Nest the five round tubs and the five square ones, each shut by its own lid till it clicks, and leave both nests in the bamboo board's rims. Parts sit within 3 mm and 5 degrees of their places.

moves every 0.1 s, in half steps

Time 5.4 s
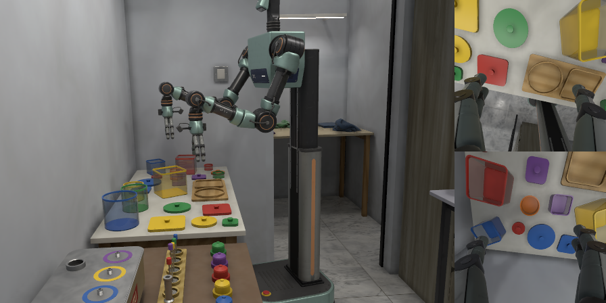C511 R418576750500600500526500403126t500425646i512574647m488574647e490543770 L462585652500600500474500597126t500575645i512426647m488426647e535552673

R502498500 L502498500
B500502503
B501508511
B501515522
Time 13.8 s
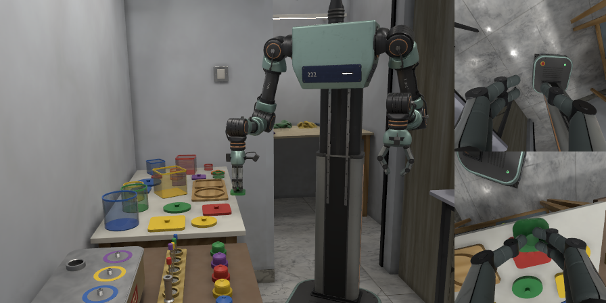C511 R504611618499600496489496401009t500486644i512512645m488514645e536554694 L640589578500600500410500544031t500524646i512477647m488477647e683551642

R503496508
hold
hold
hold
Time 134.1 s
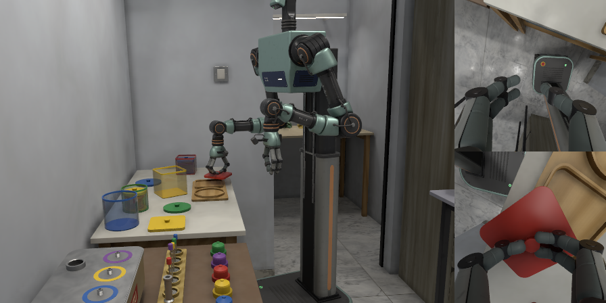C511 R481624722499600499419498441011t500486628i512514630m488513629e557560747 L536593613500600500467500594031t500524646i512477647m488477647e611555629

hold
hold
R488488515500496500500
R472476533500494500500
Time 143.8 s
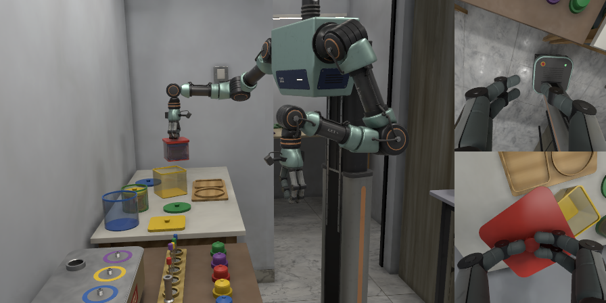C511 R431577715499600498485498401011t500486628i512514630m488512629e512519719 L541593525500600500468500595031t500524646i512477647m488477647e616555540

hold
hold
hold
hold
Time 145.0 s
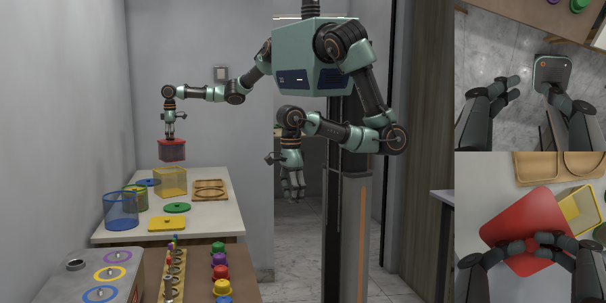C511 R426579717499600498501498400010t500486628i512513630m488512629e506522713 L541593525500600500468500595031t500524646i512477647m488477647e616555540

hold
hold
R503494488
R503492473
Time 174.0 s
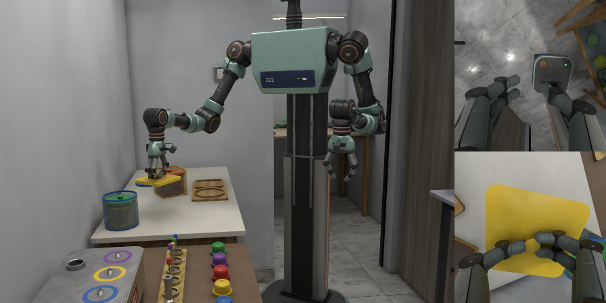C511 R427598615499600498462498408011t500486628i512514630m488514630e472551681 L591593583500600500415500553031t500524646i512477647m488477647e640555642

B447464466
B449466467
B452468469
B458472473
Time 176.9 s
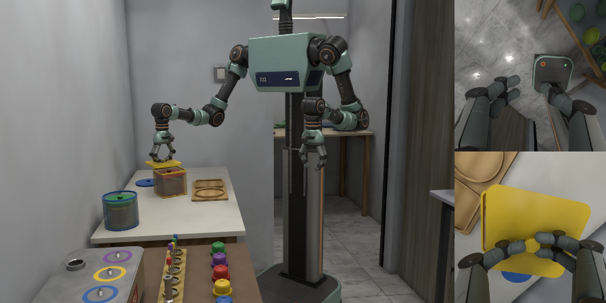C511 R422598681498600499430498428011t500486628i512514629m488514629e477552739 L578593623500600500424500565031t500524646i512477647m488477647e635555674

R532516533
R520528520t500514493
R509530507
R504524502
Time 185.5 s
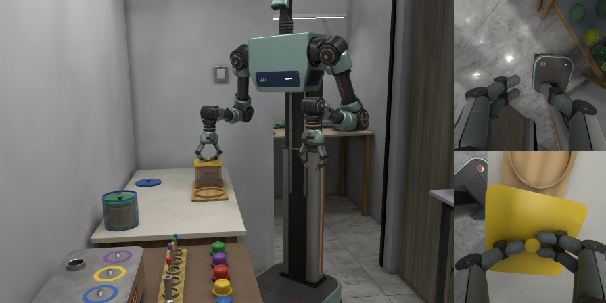C511 R470604709493600498405493468017t500483628i512517630m488516630e515552778 L578593623500600500424500565031t500524646i512477647m488477647e635555674

R500478502t500492501i500508500m500508500
R494466503500500498500m500508500
R475466507502500498500t500495501i500504500m500505500
R451472514502500498500i500501500
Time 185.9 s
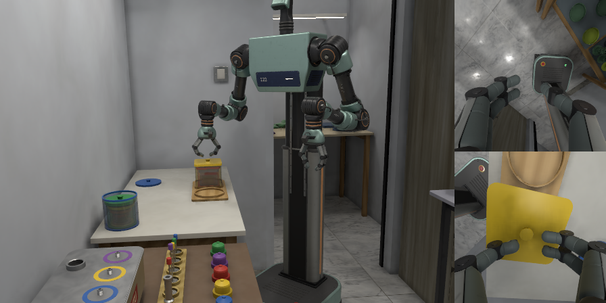C511 R467598710494600499405494468030t500476629i512523630m488524630e507550781 L578593623500600500424500565031t500524646i512477647m488477647e635555674

R428484520502500496500
R412494524
R410500524500502496500
R410502526500500496500
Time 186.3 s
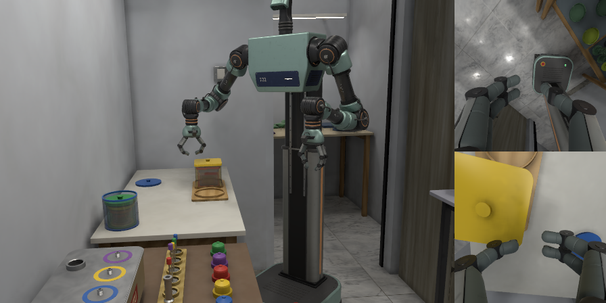C511 R448597715497600500405497469031t500476629i512523630m488524630e481535789 L577593623500600500424500565031t500524646i512477647m488477647e635555674

R414502524500500496500
R424504521500500496500
R443506516
R465506512502500500500
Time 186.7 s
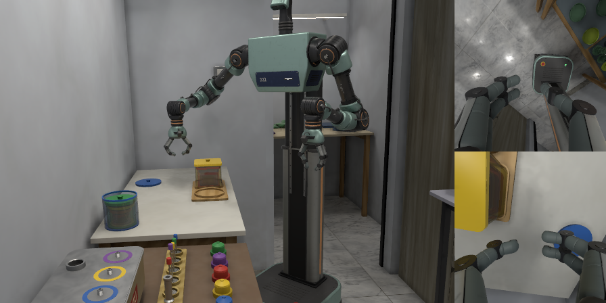C511 R432598720500600500405500469031t500476629i512523630m488524630e471527789 L577593623500600500424500565031t500524646i512477647m488477647e635555674

R483502506
R496500502500500500500
R502498500
hold
hold
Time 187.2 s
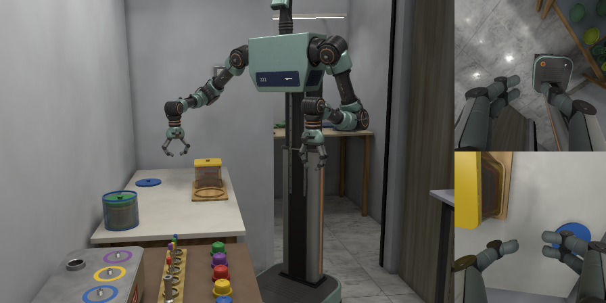C511 R431599720500600500405500469031t500476629i512523630m488524630e470527788 L578593623500600500424500565031t500524646i512477647m488477647e635555674

hold
R504498500
hold
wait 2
R483500506
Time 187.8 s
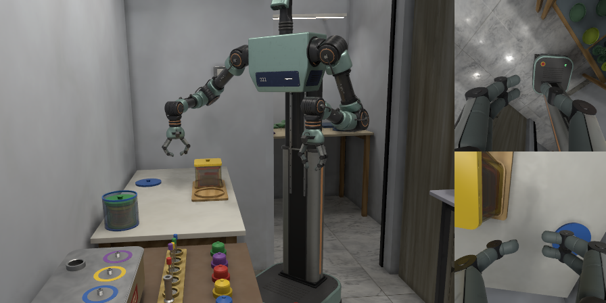C511 R431599720500600500405500469031t500476629i512523630m488524630e470528788 L578593623500600500424500565031t500524646i512477647m488477647e635555674

R459504513
R436508517
R418512523
R408512526
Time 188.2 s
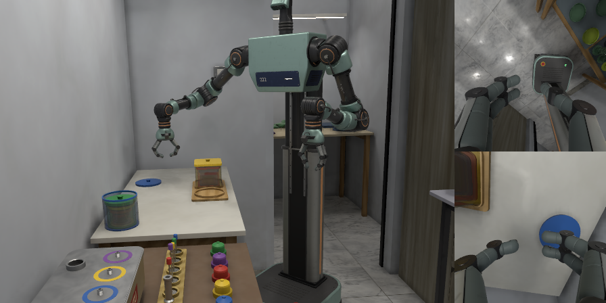C511 R415601725501600500405501469031t500476629i512523630m488524630e467528784 L578593623500600500424500565031t500524646i512477647m488477647e635555674

R406512527
R412512524
R418510523
R438508517
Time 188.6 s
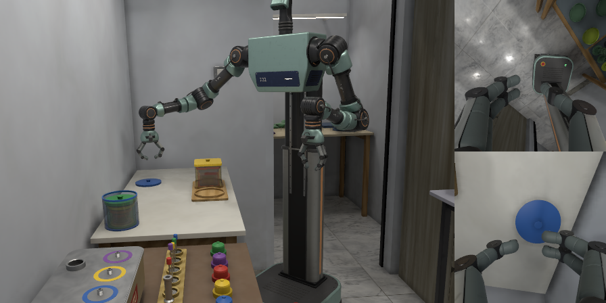C511 R395604730501600500405501469031t500476629i512523630m488524630e462532773 L577593623500600500424500565031t500524646i512477647m488477647e635555674

R461504510
R483500506
hold
hold
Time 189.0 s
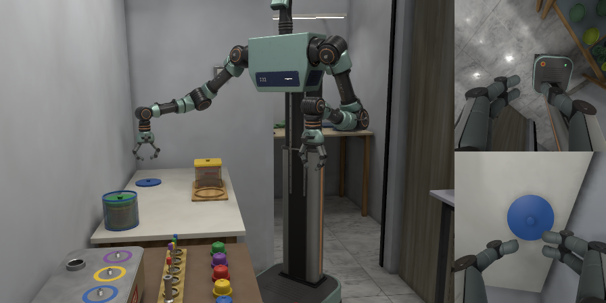C511 R392605731501600500405500469031t500476629i512523630m488524630e460532768 L578593623500600500424500565031t500524646i512477647m488477647e635555674

hold
R502498500
R502508500e500510500 L502510500e500510500
R504524500e500526502 L502526500e500526500
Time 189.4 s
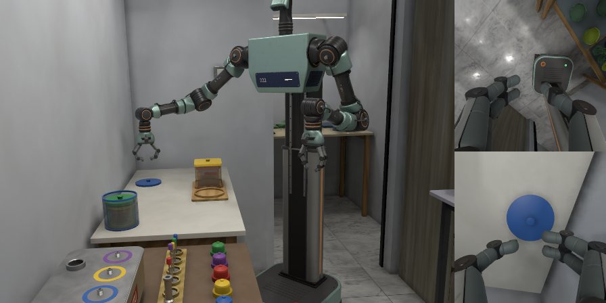C511 R392607731500600500405500469031t500476629i512523630m488524630e460533768 L578595623500600500424500565031t500524646i512477647m488477647e635556674

R504538500e502540500 L502540502e500538502
R502546500e502544498 L502546502e500542504
R502546502e502544498 L504546502e500540504
R502540502e500542500 L504542500e500540500
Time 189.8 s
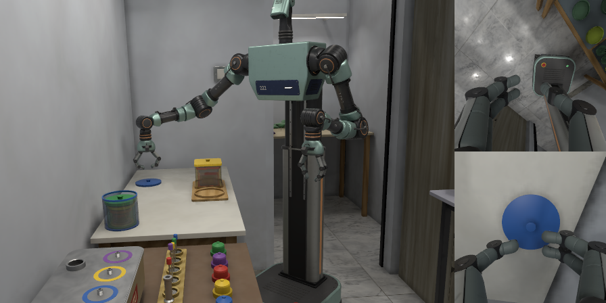C511 R392616731500600500405500469031t500476629i512523630m488524630e461542768 L578604623500600500424500565031t500524646i512477647m488477647e635564675

R502526502e499536506 L502530500e500542496
R502510500e499522506 L502514500e499528494
hold
hold
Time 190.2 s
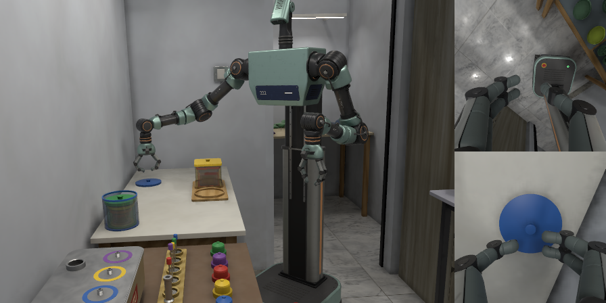C511 R392620731500600500405500469031t500476629i512523630m488524630e460547769 L577608623500600500424500565031t500524646i512477647m488477647e635570674

hold
hold
R502522500
R502544500
R502550500
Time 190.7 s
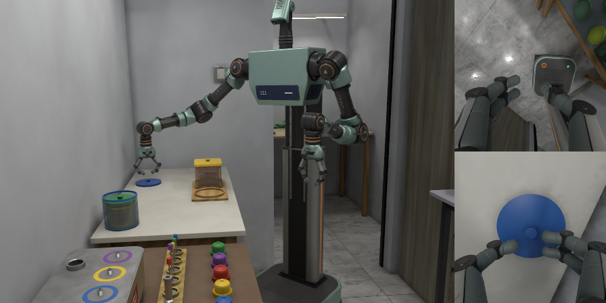C511 R392625731500600500405500469031t500476629i512523630m488524630e461549766 L578608623500600500424500565031t500524646i512477647m488477647e635570674

R502550500500498502500
R502538502
R504524502
R504512500
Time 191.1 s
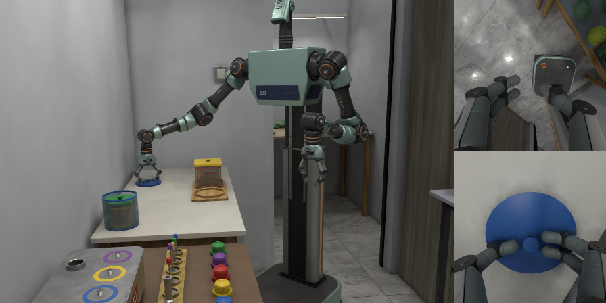C511 R392634731500600500405500468031t500476629i512523630m488523630e462552761 L577608623500600500424500565031t500524646i512477647m488477647e635570674

Rt500500501m500500501
Ri500501501
hold
Rt500504501i500497501m500497501
Rt500512501i500489501m500489501
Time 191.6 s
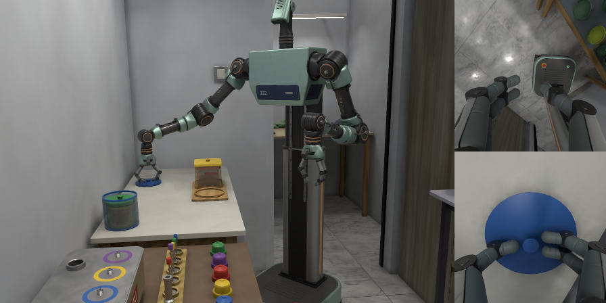C511 R392634731499600500405499468030t500476629i512523630m488523630e462552761 L578608623500600500424500565031t500524646i512477647m488477647e635570674

Ri500489501m500489501
R502506502t500501499i500498499m500498499
Rt500505495i500496496m500496496 L500498502
Rt500512491i500491493m500491493
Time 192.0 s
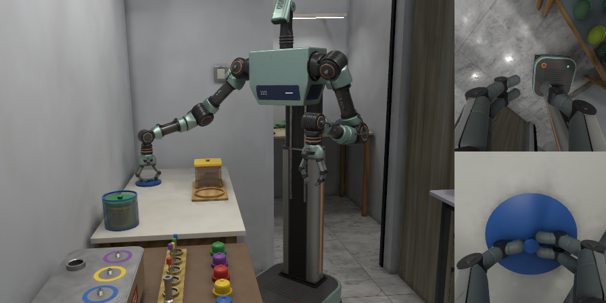C511 R392634731500600500405500468015t500483628i512515629m488516629e462552761 L578608623500600500424500565031t500524646i512477647m488477647e635570674

Rt500514492i500490495m500490495
Rt500515493i500488496m500488496
hold
R502502502t500514493i500487495m500487495
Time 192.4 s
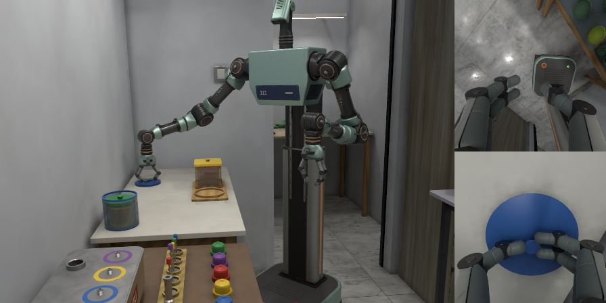C511 R392634731499600500405499468011t500486627i512514629m488515629e462552761 L578608623500600500424500565031t500524646i512477647m488477647e635570674

Rt500514492m500486494
hold
hold
R504480504
R504452504
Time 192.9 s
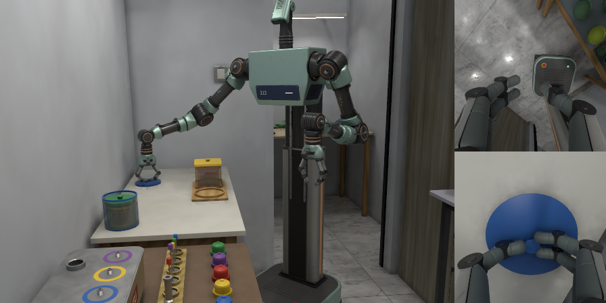C511 R392633731500600500405500468011t500486627i512513629m488514629e462552762 L578608623500600500424500565031t500524646i512477647m488477647e635570674

R500418502
R502396502498500502500
R504390502
R506398499
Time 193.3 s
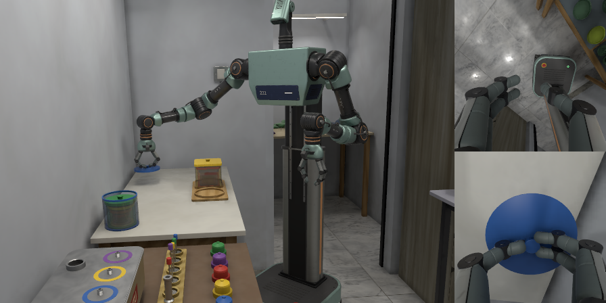C511 R392613731498600499405498468011t500486627i512513629m488514630e459543773 L578608623500600500424500565031t500524646i512477647m488477647e635570674

R504418500
R502446500500500500500
R502470500
hold
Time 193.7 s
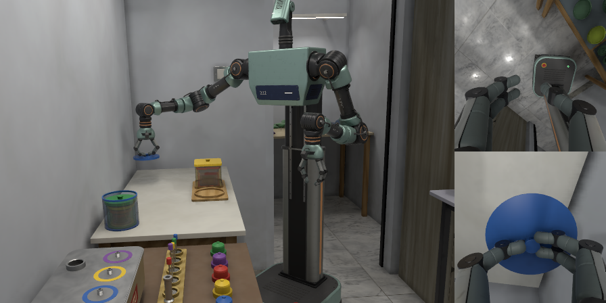C511 R392600731498600499405498468011t500486627i512513629m488514630e457535778 L578608623500600500424500565031t500524646i512477647m488477647e635570674

hold
hold
B502502501
B508507505
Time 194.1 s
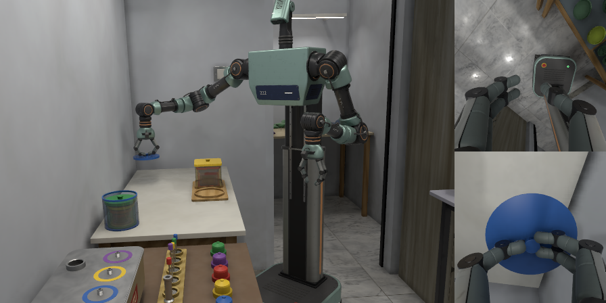C511 R392600730498600499405498468011t500486627i512513629m488514630e457535778 L578608623500600500424500565031t500524646i512477647m488477647e635570674

Rt500514492i500487492m500486492 B516514510
B524522515
B531530520
B537536524
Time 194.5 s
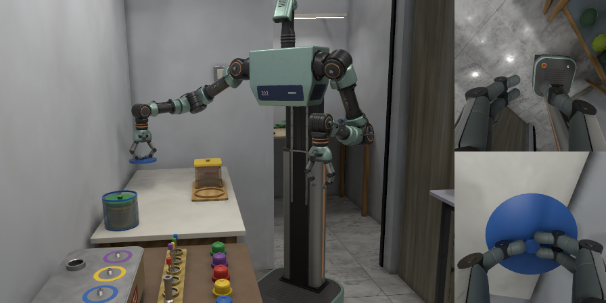C511 R392600705498600499407498463011t500486627i512513629m488514630e455535760 L583608608500600500421500561031t500524646i512477647m488477647e638570663

B541540527
B544543530
B546545531
B546544531
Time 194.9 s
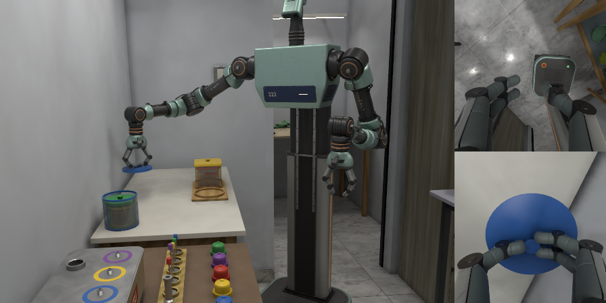C511 R396600660498600499411498454011t500486627i512513629m488514630e453535722 L595608581500600500416500554031t500524646i512477647m488477647e644570643

B546544531
B543541529
B539539526
B535534523
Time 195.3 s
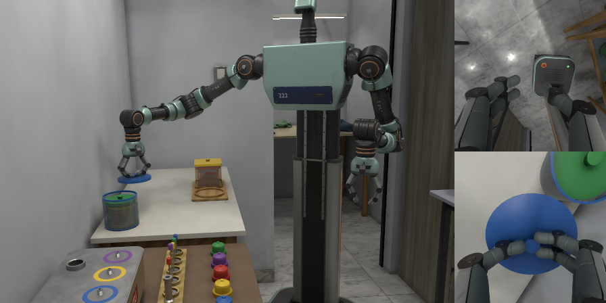C511 R403600619498600499415498447011t500486627i512513629m488514630e455535685 L608608557500600500411500546031t500524646i512477647m488477647e652570623

R502496504 B528527519
B522521515
B514513509
hold
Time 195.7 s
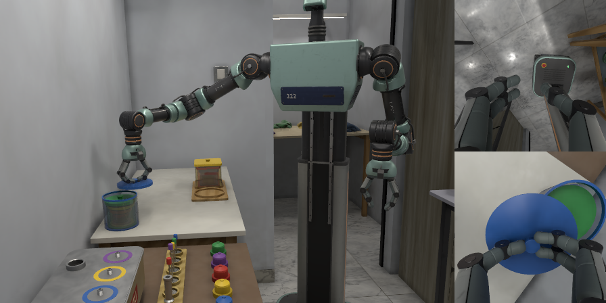C511 R408600601498600499417498444011t500486627i512513629m488514630e457535666 L616608547500600500410500543031t500524646i512477647m488477647e657570613

hold
hold
hold
hold
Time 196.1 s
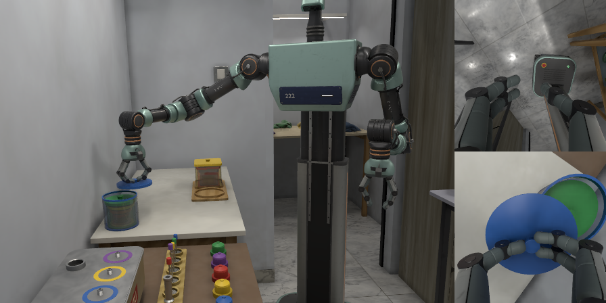C511 R407600603498600499417498444011t500486627i512513629m488514630e457535666 L615607549500600500410500543031t500524646i512477647m488477647e656570613

hold
hold
hold
hold
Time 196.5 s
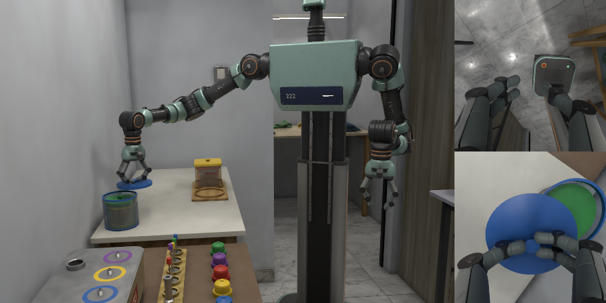C511 R407600602498600499417498444011t500486627i512513629m488514630e457536665 L615608548500600500410500543031t500524646i512477647m488477647e656570613

hold
R494492501t500514493m500485491
R486488502500502500500
R484488502
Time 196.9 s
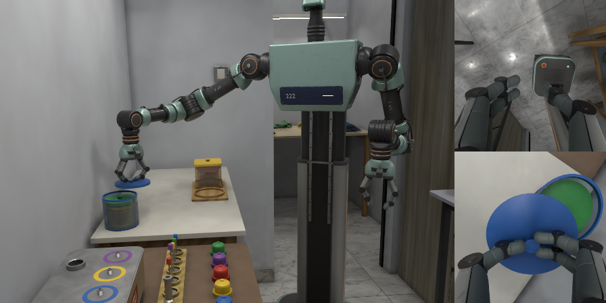C511 R405599602499600499417498444011t500486628i512513629m488514630e457535664 L615608548500600500410500543031t500524646i512477647m488477647e656570613

R484488502500502500500
R492492503
hold
hold
hold
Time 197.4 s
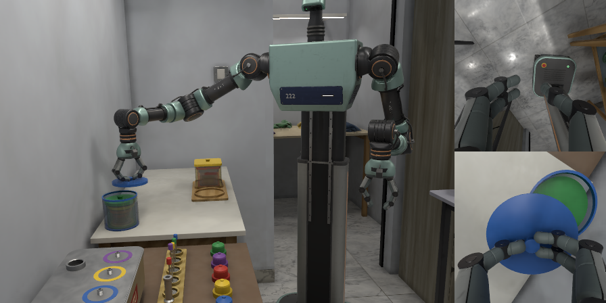C511 R403598603499600499417498445011t500486628i512513629m488514630e456535663 L615608548500600500410500543031t500524646i512477647m488477647e656570613

R492494483
R484494462502500500500
R477496442
R477502436504500500500
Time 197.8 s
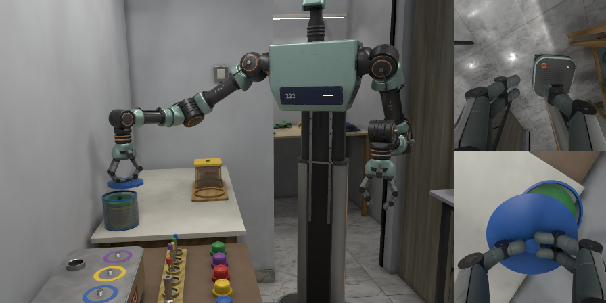C511 R399598595499600500416499445011t500486628i512513629m488514630e457541650 L615608548500600500410500543031t500524646i512477647m488477647e656570613

R485518453
R493532475502500500500
R497530492
R502520500
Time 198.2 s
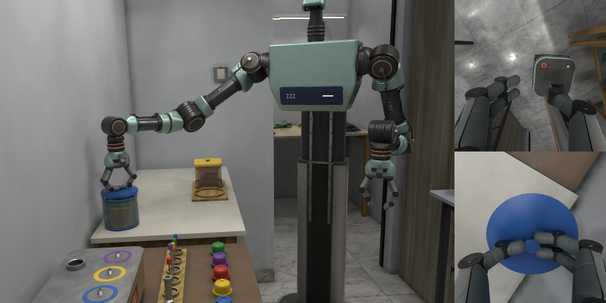C511 R396604588501600502416501445011t500486628i512513629m488514630e459543636 L615608548500600500410500543031t500524646i512477647m488477647e656570613

R502516504
R502516502
hold
hold
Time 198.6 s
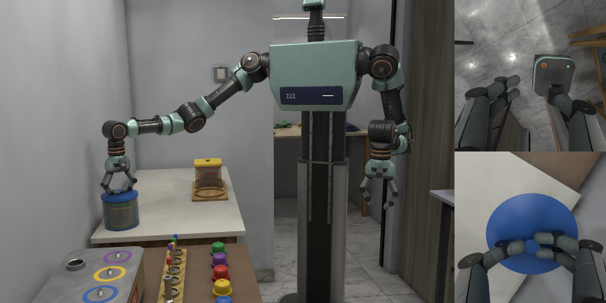C511 R396607588500600502416501445011t500486628i512513629m488514629e459543636 L615608548500600500410500543031t500524646i512477647m488477647e656570613

hold
R502506500
R502512500
R504518500
R504524500
